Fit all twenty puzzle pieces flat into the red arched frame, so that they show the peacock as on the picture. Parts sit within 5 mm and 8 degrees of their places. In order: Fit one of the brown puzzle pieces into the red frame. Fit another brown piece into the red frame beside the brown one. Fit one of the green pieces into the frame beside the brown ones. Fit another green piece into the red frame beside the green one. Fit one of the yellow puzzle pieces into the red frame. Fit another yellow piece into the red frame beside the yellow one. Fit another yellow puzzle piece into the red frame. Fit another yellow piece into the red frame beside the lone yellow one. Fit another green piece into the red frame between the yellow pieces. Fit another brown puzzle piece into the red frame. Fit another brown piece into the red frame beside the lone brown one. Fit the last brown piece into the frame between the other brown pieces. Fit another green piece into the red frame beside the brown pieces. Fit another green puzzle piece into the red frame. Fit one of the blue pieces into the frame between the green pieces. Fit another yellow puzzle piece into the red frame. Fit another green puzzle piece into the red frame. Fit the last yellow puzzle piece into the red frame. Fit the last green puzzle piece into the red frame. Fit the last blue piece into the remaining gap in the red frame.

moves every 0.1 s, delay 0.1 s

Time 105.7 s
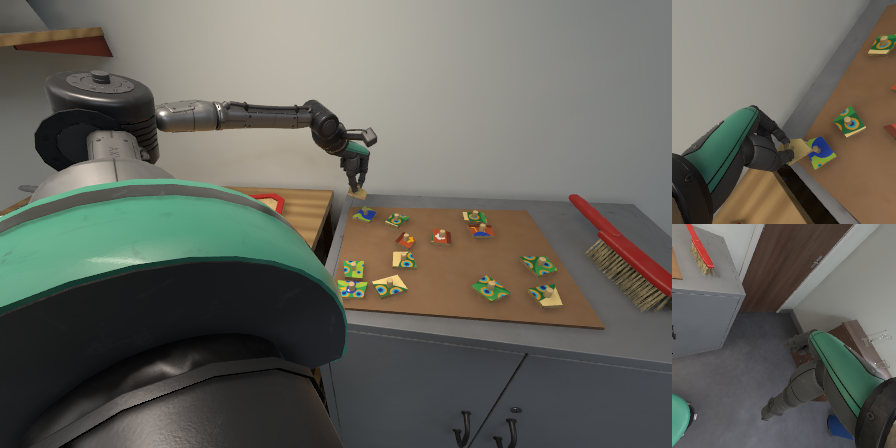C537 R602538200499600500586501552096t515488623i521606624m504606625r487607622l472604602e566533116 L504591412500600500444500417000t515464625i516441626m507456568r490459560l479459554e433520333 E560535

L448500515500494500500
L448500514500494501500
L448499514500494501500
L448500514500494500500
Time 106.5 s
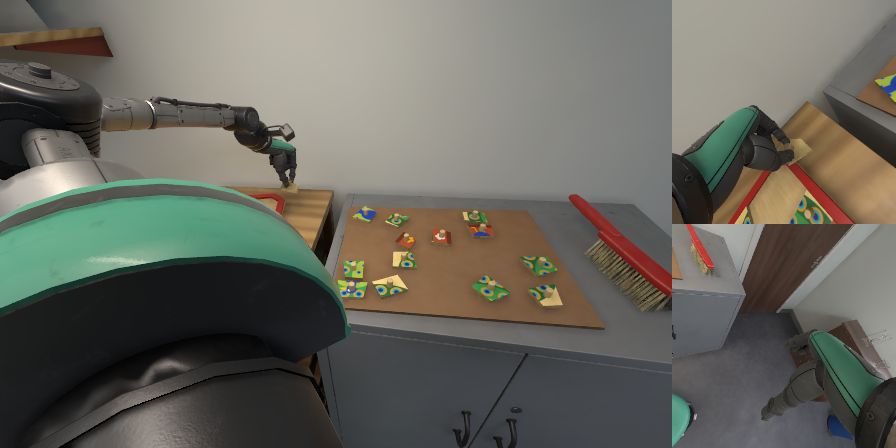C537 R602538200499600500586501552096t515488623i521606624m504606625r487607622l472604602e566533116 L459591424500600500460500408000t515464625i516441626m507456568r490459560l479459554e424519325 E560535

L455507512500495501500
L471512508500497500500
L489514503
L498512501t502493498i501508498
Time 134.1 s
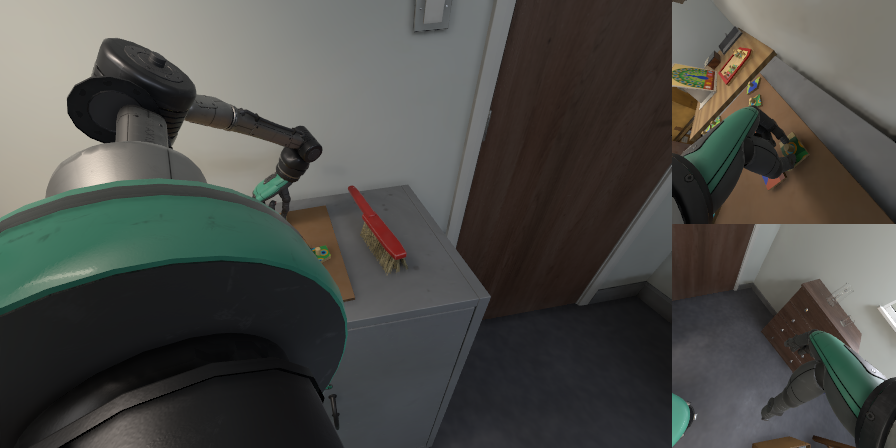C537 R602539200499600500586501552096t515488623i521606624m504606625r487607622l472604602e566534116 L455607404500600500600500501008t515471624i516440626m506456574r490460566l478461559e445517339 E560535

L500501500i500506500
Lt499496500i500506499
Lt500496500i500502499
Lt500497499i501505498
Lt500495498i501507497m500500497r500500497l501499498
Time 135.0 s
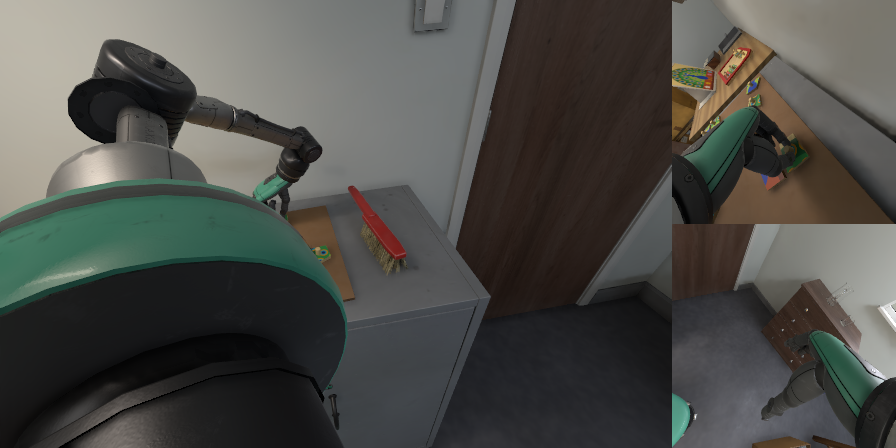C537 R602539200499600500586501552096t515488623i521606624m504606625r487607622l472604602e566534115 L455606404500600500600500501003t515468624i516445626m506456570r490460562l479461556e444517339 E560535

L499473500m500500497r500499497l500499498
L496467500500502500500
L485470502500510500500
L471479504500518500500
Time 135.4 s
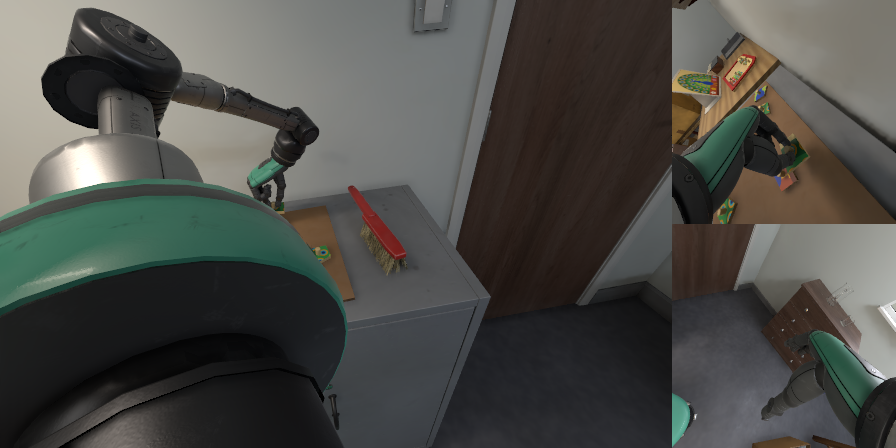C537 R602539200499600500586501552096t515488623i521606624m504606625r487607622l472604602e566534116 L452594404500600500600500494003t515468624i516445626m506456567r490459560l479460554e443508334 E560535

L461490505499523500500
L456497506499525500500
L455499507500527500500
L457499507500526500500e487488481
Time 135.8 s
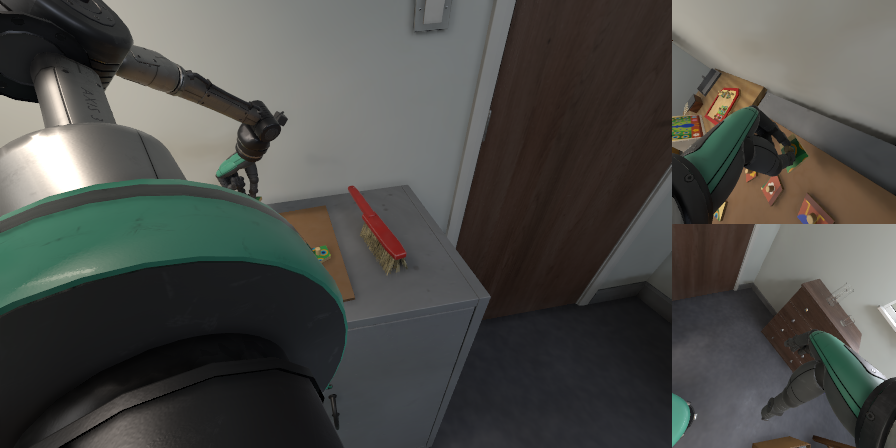C537 R602539200499600500586501552096t515488623i521606624m504606625r487607622l472604602e566534116 L435592407501600499591499458003t515468624i516445626m506456567r490459560l479460554e437499325 E560535

L463499505500522501500
L471499504501518501500
L479499504501513500500
L485499503501509500500
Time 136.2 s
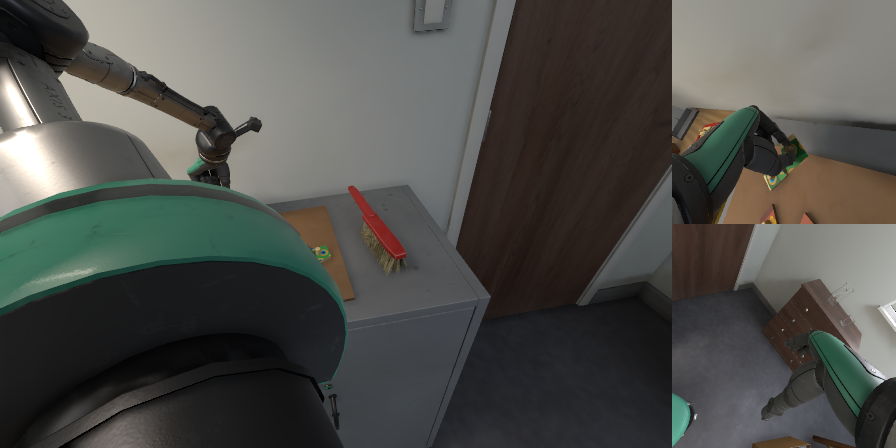C537 R602539200499600500586501552096t515488623i521606624m504606625r487607622l472604602e566534116 L422592409500600500575500434003t515468624i516445626m506456567r490459560l479460554e432498320 E560535

L492500501
L497500500500501500500
hold
hold
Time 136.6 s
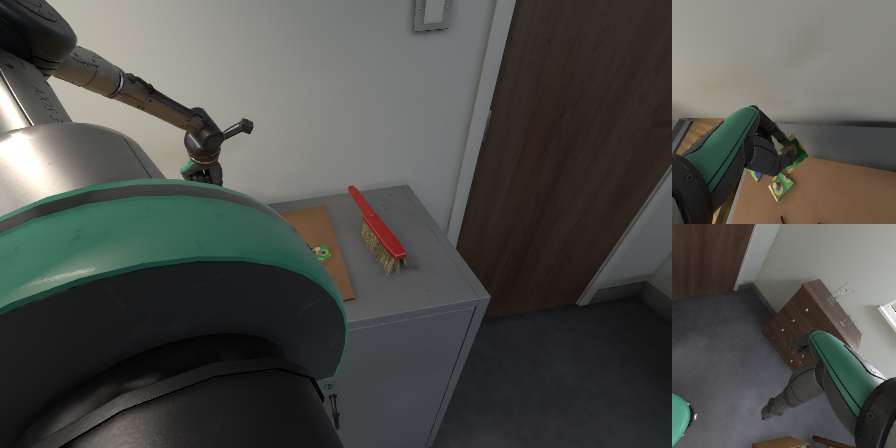C537 R602539200499600500586501552096t515488623i521606624m504606625r487607622l472604602e566534116 L419592409500600500572500431003t515468624i516445626m506456567r490459560l479460554e431498319 E560535

hold
hold
hold
L501500501
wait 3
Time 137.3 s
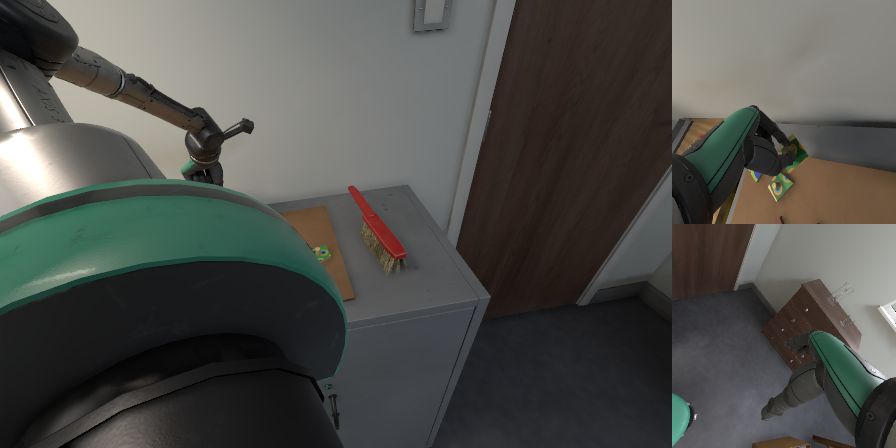C537 R602539200499600500586501552096t515488623i521606624m504606625r487607622l472604602e566534116 L420592409500600500573500431003t515468624i516445626m506456567r490459560l479460554e431498319 E560535

B498501501
B491504504
B482507508
B473510512
B464514515
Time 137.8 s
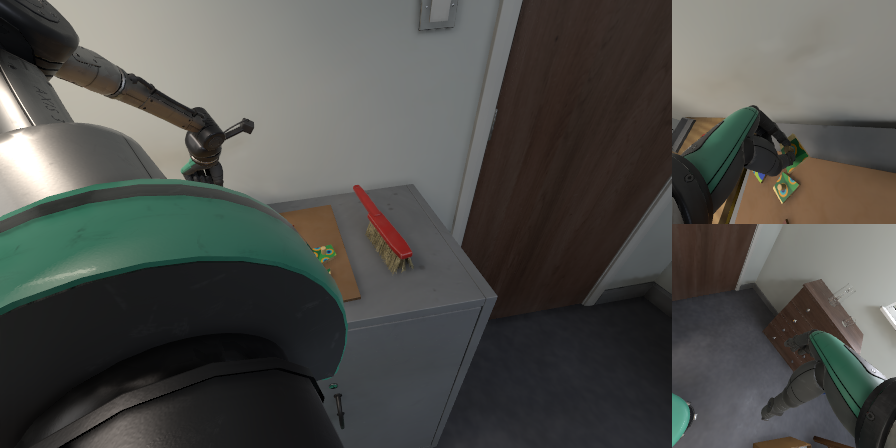C537 R602539200499600500586501552096t515488623i521606624m504606625r487607622l472604602e564533115 L419592409500600500573500431003t515468624i516445626m506456567r490459560l479460554e427498318 E560535

L497500499 B457517518
B453518521
Li501505498m500500499r500499499l500500499 B451518522
B450519522
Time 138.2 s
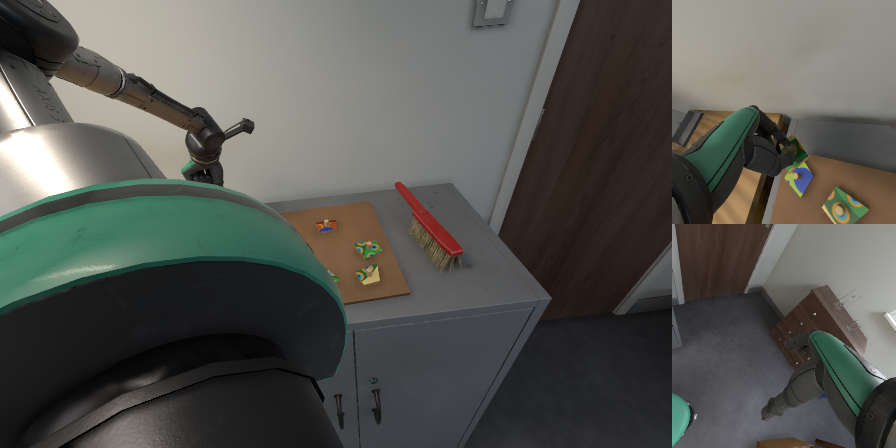C537 R603538200499600500586501552096t515488623i521606624m504606625r487607622l472604602e565533115 L420592409500600500573500431003t515468624i516445626m506456567r490459560l479460554e428498318 E560535

B451519521
B454517520
B460515518
B467513515
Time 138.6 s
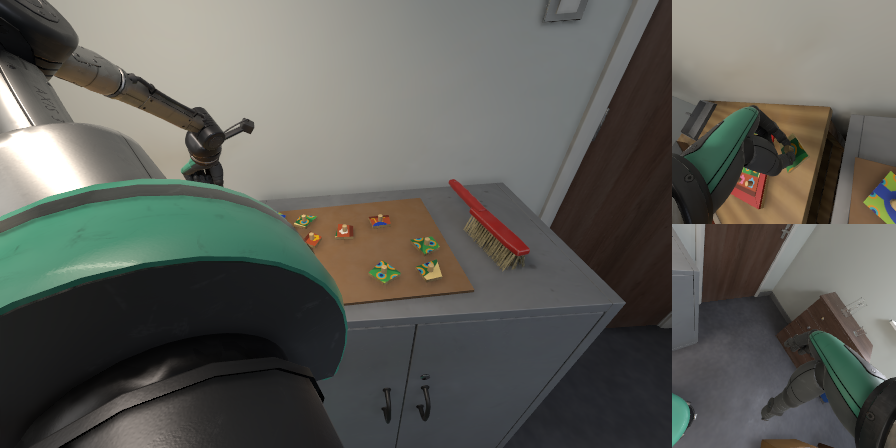C537 R603538200499600500586501552096t515488623i521606624m504606625r487607622l472604602e566534116 L420592409500600500573499431002t515468624i516445626m506456567r490458559l478460553e429498318 E560535

B475510511
B485506507
B494503503
hold
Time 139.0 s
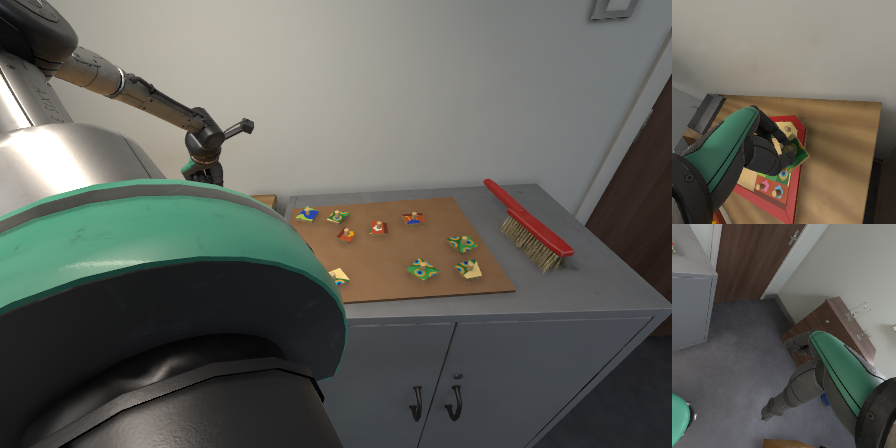C537 R603538200500600500586500552096t515488623i521606624m504606625r487607622l472604602e568534116 L420592409501600500573499431002t515468624i516445626m506456567r490458559l478460553e432498319 E560535

hold
hold
hold
hold
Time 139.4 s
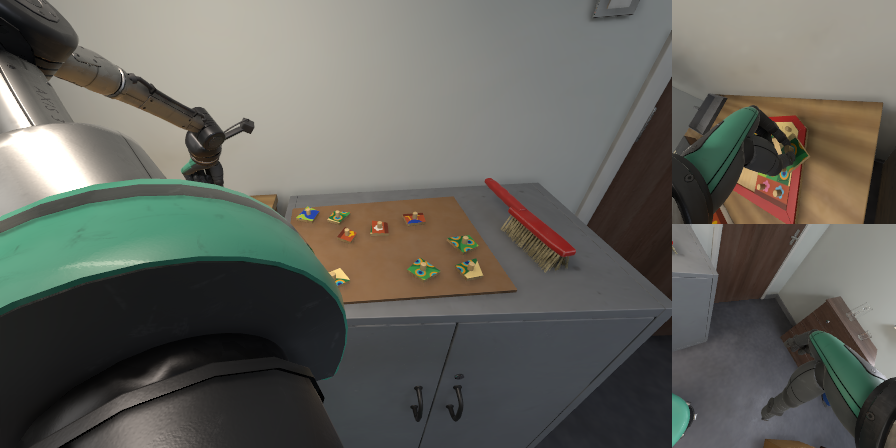C537 R602539200499600500586501552096t515488623i521606624m504606625r487607622l472604602e566533115 L420592409500600500573500431002t515468624i516445626m507456567r490458559l478460553e431498319 E560535

hold
hold
hold
hold
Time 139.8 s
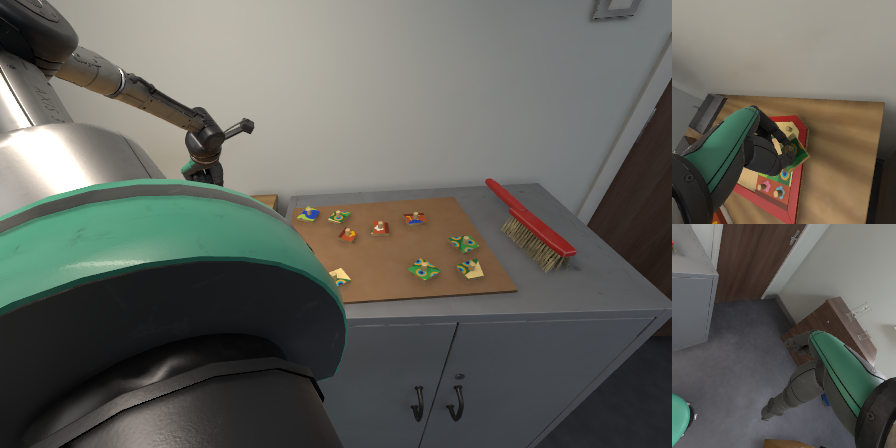C537 R602539200499600500586501552096t515488623i521606624m504606625r487607622l472604602e566534116 L420592409500600500573500431002t515468624i516445626m506456567r490458559l478460553e431498319 E560535

L491499501500505500500
L480499503500512500500
L468499505500519500500
L459499505500524500500
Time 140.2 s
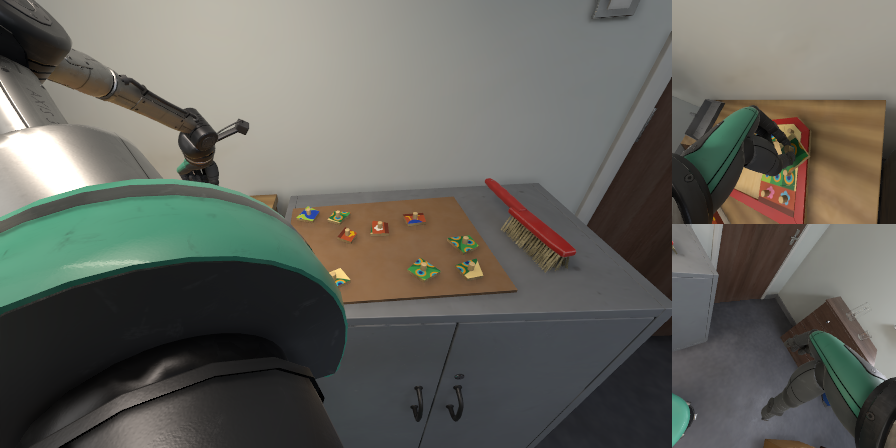C537 R602539200499600500586501552096t515488623i521606624m504606625r487607622l472604602e566534116 L414592410500600499563499423002t515468624i516445626m506456567r490458559l478460553e427500316 E560535

L456499505500525500500
L457500505500525500500
L458503505500525500500
L458507506500526501500
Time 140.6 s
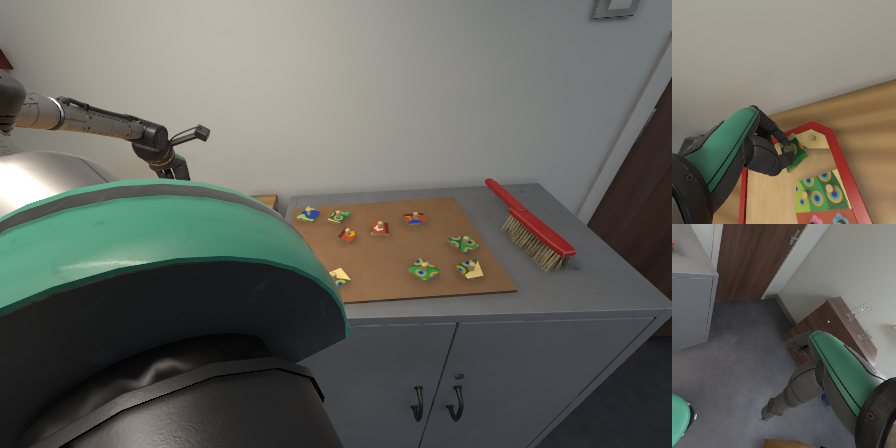C537 R603539200499600500586501552096t515488623i521606624m504606625r487607622l472604602e566534116 L396591413501600499531499405002t515468624i516445626m506456567r490458559l478460553e414518310 E560535

L464510505500524501500
L480513503501514500500
L493514501501505501500
L499511500
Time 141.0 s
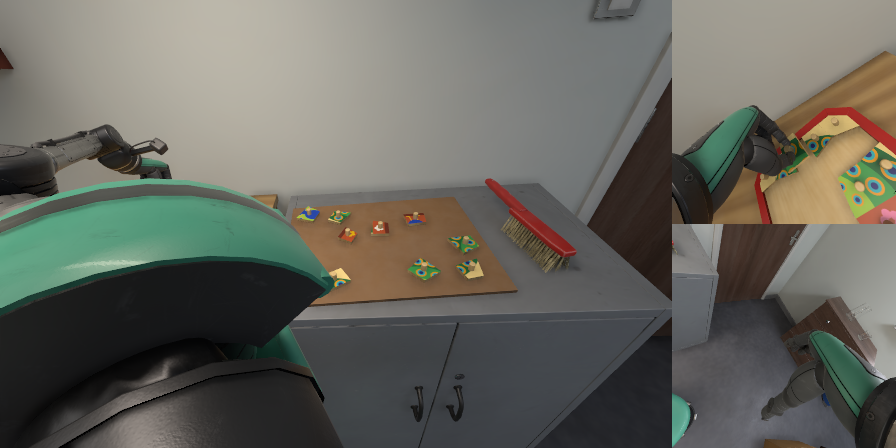C537 R603538200499600500586501552096t515488623i521606624m504606625r487607622l472604602e567534115 L384596415501600500505500400002t515468624i516445626m507456567r490458559l478460553e413534313 E560535

L500507499
L499504499
L499502500500500500500
hold
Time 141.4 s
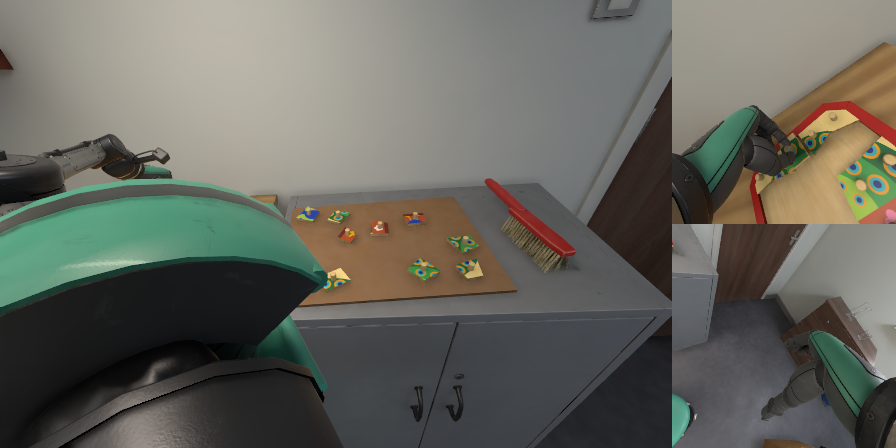C537 R602539200499600500586501552096t515488623i521606624m504606625r487607622l472604602e566534116 L383599415500600500504500400002t515468624i516445626m506456567r490458559l478460553e413535314 E560535

L500500500
hold
hold
L500500500
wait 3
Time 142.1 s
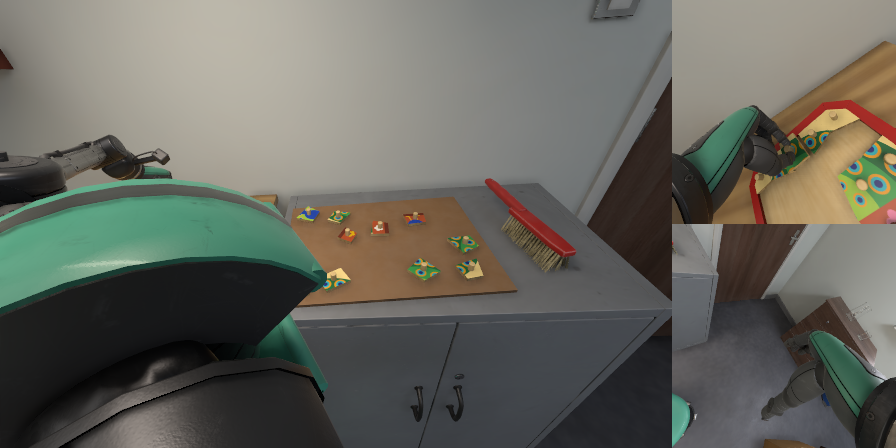C537 R602539200499600500586501552096t515488623i521606624m504606625r487607622l472604602e566534116 L383599415500600500504500400002t515468624i516445626m506456567r490458559l478460553e413535314 E560535

hold
hold
hold
L499499499
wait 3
L500502502500498500500
L500504503500497500500
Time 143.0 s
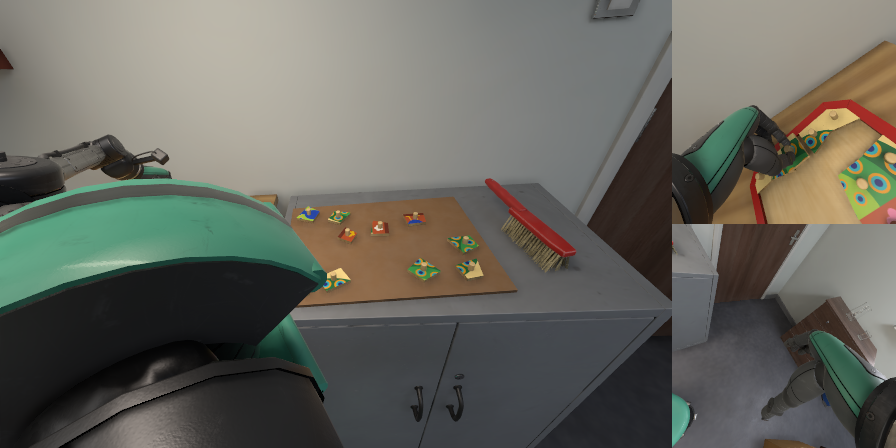C537 R602539200499600500586501552096t515488623i521606624m504606625r487607622l472604602e566534116 L383599415500600500504500400002t515468624i516445626m506456567r490458559l478460553e413535314 E560535

L500505503
L501506501
L501506500
L500506500
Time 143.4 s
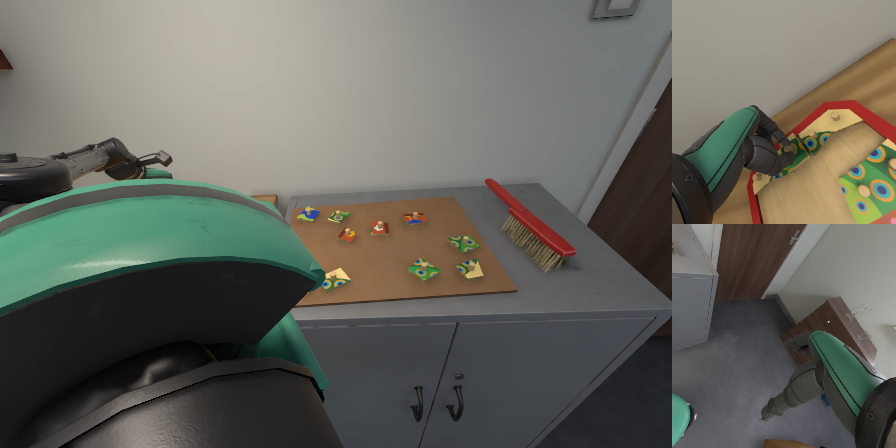C537 R602539200499600500586501552096t515488623i521606624m504606625r487607622l472604602e566534115 L383601416500600500507500400002t515468624i516445626m506456567r490458559l478460553e414537315 E560535

L500505500
L500505500
L499505501
L499503501
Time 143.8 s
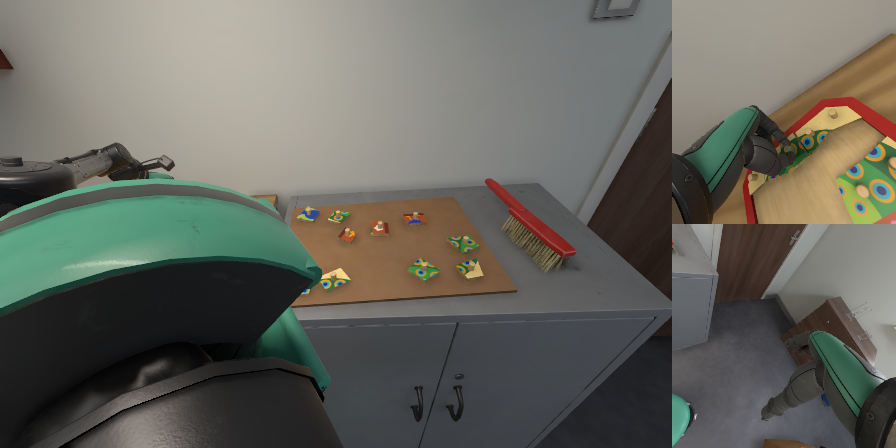C537 R602539200499600500586501552096t515488623i521606624m504606625r487607622l472604602e566534116 L383604416500600500507500400002t515468624i516445626m506456567r490458559l478460553e414538316 E560535

L500502501
L500502500
L500502500
hold
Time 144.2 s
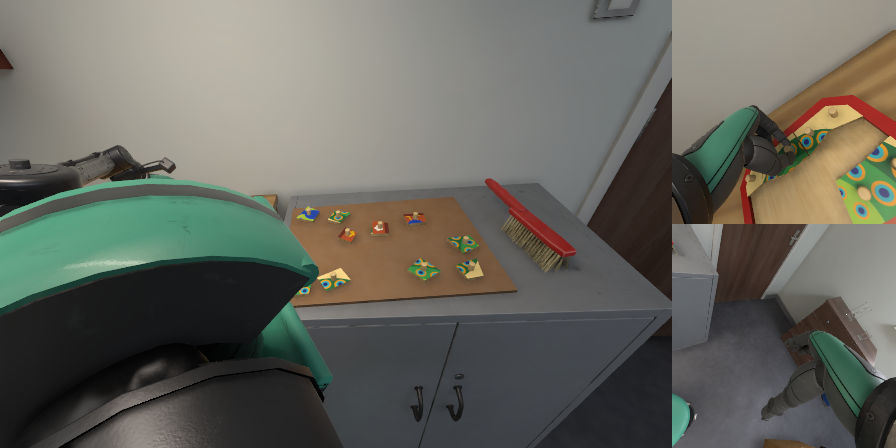C537 R602539200499600500586501552096t515488623i521606624m504606625r487607622l472604602e566534116 L383605416500600500507500400002t515468624i516445626m506456567r490458559l478460553e414539316 E560535

hold
Lt501495499i500504499
Lt500498500i500501500
Lt500501500i500499500
Lt500501500i500499500
Lt500502500i500498500
Lt500503500i500497500
Lt500505500i499492500m500500501r500500501l500500501
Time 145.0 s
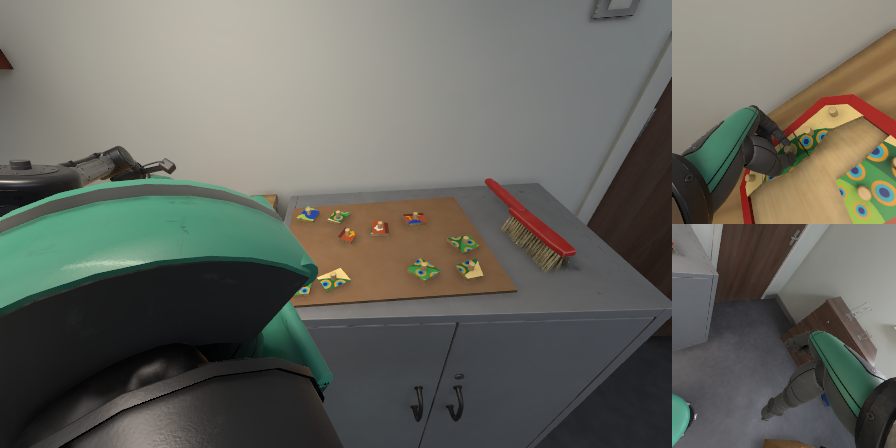C537 R602539200499600500586501552096t515488623i521606624m504606625r487607622l472604602e566534116 L383605416500600500507500400006t515470625i516443626m507456567r490458559l478460553e414539316 E560535

Lt500506499i499487499m500501503r500502503l500500503
Lt500504500i498486499m500500505r500502504
Lt500501500i499493500m500500505l500500503
Lt500499500i500500501m500500504r500500502
